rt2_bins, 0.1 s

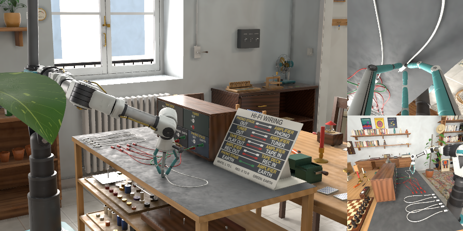R 337 -611 15, 14 33 -93, -97 22 -7, 19, tips 0 -16 199, 13 8 198, -14 9 200. Base. Camera -820 -2287 700, 57 79 -20, 81 -59 0

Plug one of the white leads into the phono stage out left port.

0 128 128 128 128 128 128 235 128 130 128 122 126 127 130 127 128 128 128 128
